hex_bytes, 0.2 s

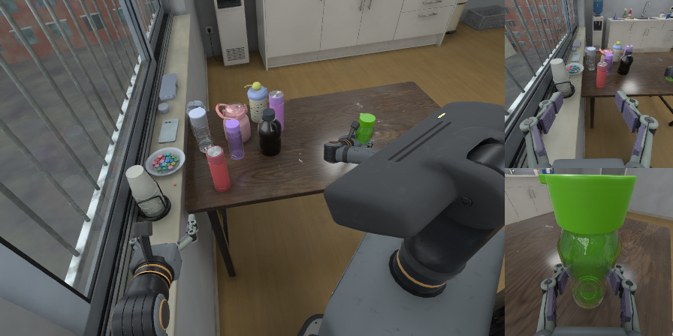R 387 786 877, 69 34 64, 68 0 -73, 58. L -227 517 339, -12 35 93, 99 0 13, 90. Camera 865, -6 72 69, 100 8 0

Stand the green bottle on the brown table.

80080180080080080089580080080080080080027A
